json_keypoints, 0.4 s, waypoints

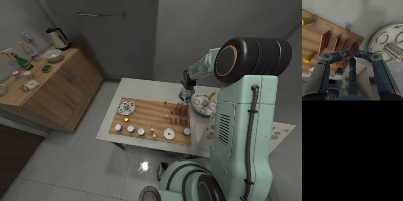R 514 16 909, -1 -15 -99, -9 -99 15, 13, tips 0 -16 145, 12 6 144, -12 7 144. Base. Camera 38 220 1559, 55 8 -83, 14 -99 0
{"arm": {"points": [514.8, 33.4, 1027.5, 515.3, 32.0, 906.4, 512.5, -0.3, 911.2], "thumb": [0.0, -16.4, 144.9], "index": [11.5, 6.5, 144.3], "middle": [-11.9, 6.6, 144.2]}, "base": [0.0, 0.0, 0.000]}

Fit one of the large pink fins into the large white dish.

{"arm": {"points": [490.4, 95.6, 1001.6, 490.5, 117.2, 881.6, 489.9, 73.9, 881.7], "thumb": [0.0, -19.6, 146.8], "index": [17.1, 10.0, 147.0], "middle": [-17.4, 10.3, 146.9]}, "base": [-0.1, 0.0, 0.000]}
